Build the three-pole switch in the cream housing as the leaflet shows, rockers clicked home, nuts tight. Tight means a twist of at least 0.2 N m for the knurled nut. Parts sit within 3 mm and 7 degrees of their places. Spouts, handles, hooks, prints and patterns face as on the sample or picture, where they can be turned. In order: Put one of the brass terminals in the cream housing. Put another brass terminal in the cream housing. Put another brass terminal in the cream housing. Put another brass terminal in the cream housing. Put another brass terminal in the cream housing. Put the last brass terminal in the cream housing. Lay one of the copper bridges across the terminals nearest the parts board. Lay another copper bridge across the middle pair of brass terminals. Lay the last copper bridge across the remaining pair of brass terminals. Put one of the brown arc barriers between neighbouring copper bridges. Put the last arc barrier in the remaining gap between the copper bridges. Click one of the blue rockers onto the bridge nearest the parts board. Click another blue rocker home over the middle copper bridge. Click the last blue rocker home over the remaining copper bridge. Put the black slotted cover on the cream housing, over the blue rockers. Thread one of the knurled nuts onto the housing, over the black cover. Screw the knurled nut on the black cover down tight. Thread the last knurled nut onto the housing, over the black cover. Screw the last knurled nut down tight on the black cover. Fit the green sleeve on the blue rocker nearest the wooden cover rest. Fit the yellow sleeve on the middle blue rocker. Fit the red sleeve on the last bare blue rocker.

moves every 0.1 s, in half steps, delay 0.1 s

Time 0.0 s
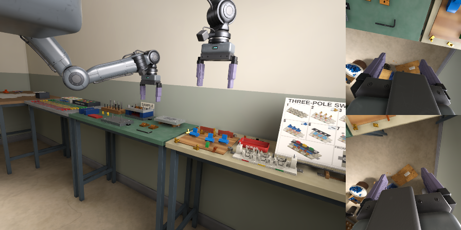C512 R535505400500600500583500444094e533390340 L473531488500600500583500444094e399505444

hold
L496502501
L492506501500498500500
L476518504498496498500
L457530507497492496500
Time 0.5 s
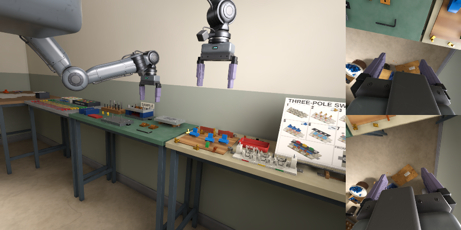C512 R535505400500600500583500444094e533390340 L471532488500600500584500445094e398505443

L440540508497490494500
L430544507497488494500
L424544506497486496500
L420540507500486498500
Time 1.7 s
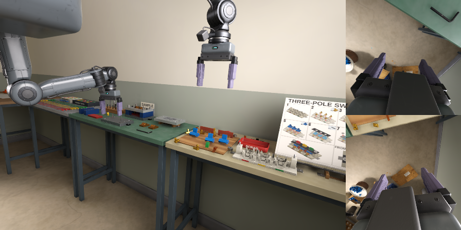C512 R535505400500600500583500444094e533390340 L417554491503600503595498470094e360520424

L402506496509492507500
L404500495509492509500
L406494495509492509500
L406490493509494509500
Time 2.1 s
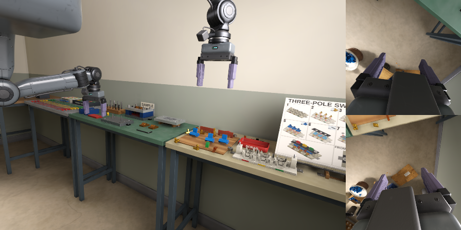C512 R535505400500600500583500444094e533390340 L395554490498599511597505477094e345519415

L412486492510496511500
L420482493512496510500
L442484495509498507500
L467492497505500505500
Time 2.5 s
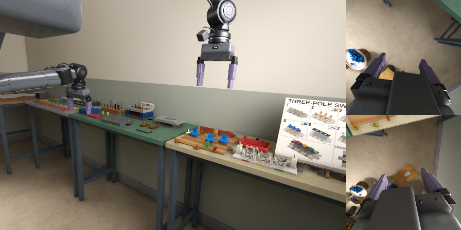C512 R535505400500600500583500444094e533390340 L376551489491598519597513481094e330515408

L488496500
L496498501
hold
hold
hold
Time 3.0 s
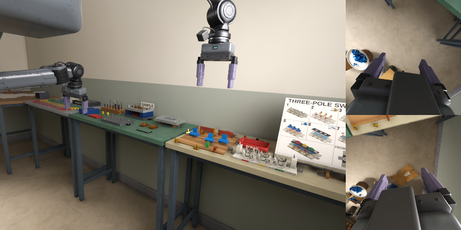C512 R535505400500600500583500444094e533390340 L374550489489597520597515481094e327513407

hold
R502500502502500500500
R505500503504498499500
R509500503506498497500
R513500504508498497500e505512481
R515502506510498496500e508520474
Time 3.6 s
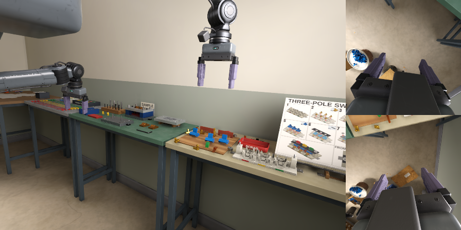C512 R536505401501600503584500445094e533391339 L374550489489597520597515481094e327513407

R517502507512496496500e507522470
R520502509513496494500e507524466
R524502510515496492500e508530462
R526502510515496492500e509536456
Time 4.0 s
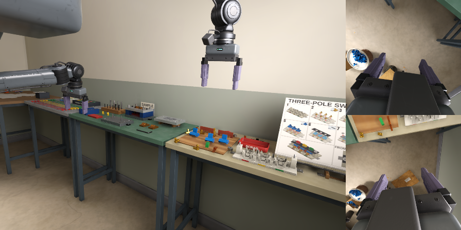C512 R540505402504599511585502447094e535395332 L374550489489597520597515481094e327513407

R526502512517496491500e507540456
R529502514518494489500e505542455
R529504514518494487500e506554452
R529504514518496487500e504560453
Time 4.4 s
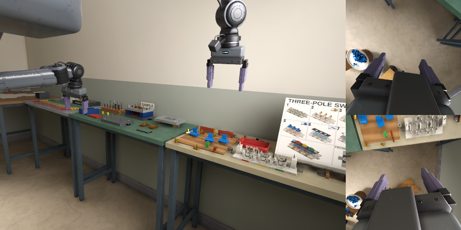C512 R546506405511596524587503451094e536404322 L374550489489597520597515481094e327513407

R529504516520496485500e501562455
R527506518518494483500e501570457
R526508520518496483500e500580462
R524508520517498481500e497586466
